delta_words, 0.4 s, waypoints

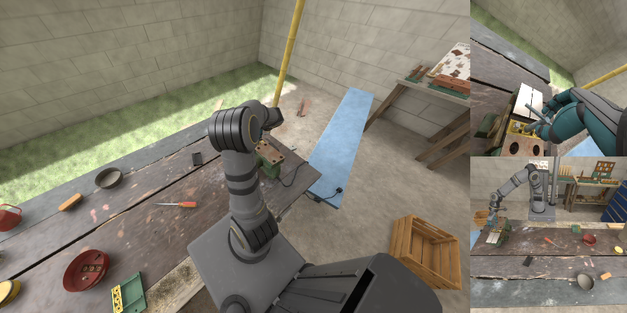R 119 554 579, 0 100 0, -10 0 99, 21, tips 13 22 104, 20 56 105, 6 56 105. Base. Head -38 52. Camera 1560, 0 78 62, 100 0 0

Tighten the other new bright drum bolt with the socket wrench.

R up 1 ccw 1 open 1t500500500i500501500m500501500 B500500500 E500500
